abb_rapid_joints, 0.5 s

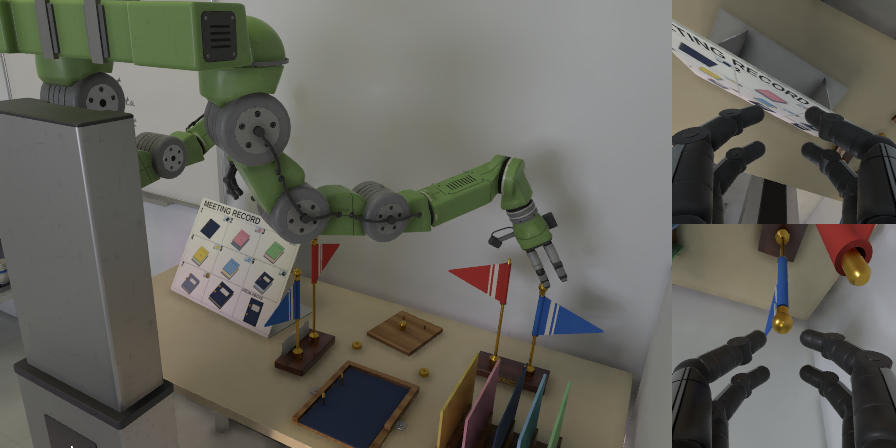R joints 34 27 41 35 11 -94 -28, 588 -621 284, 19 -47 -86, 93 38 -1, 28, tips 19 -22 146, 18 22 146, -18 22 147, -18 -22 147. L joints 0 -1 88 25 121 146 -128, 547 193 334, 0 0 -100, 35 -94 0, 34, tips 18 25 147, 18 -25 146, -18 -25 146, -18 25 146. Torso joints 841. Base. Camera -584 -751 815, 81 47 -36, 51 -86 2
T_ROB_R: MoveAbsJ [33.6,26.9,41.1,35.4,11.0,-93.6,-28.0], vmax, fine, tool0;
T_ROB_R: g_MoveTo 28.1;
T_ROB_R: Set_thumb [18.8,-22.2,146.1];
T_ROB_R: Set_index [18.4,21.9,146.4];
T_ROB_R: Set_middle [-18.4,22.1,146.5];
T_ROB_R: Set_ring [-18.4,-21.7,146.7];
T_ROB_L: MoveAbsJ [-0.4,-0.8,87.6,25.3,121.3,146.2,-127.6], vmax, fine, tool0;
T_ROB_L: g_MoveTo 34.4;
T_ROB_L: Set_thumb [18.4,25.3,146.7];
T_ROB_L: Set_index [18.4,-25.1,146.5];
T_ROB_L: Set_middle [-18.4,-25.1,146.5];
T_ROB_L: Set_ring [-18.4,24.9,146.5];
Set_torso [841.3];
Set_base [0.0,0.0,0.0];

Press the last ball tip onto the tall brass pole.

T_ROB_R: MoveAbsJ [33.6,26.4,42.7,35.8,12.1,-95.5,-27.8], vmax, fine, tool0;
T_ROB_R: g_MoveTo 27.9;
T_ROB_R: Set_thumb [18.8,-22.1,146.1];
T_ROB_R: Set_index [18.4,22.1,146.4];
T_ROB_R: Set_middle [-18.4,22.3,146.5];
T_ROB_R: Set_ring [-18.4,-21.8,146.7];
T_ROB_L: MoveAbsJ [-0.4,-0.9,87.6,25.3,121.4,146.2,-127.6], vmax, fine, tool0;
T_ROB_L: g_MoveTo 34.6;
T_ROB_L: Set_index [18.4,-25.4,147.0];
T_ROB_L: Set_middle [-18.4,-25.4,147.0];
T_ROB_L: Set_ring [-18.4,25.4,147.0];
Set_base [0.0,-0.2,0.0];
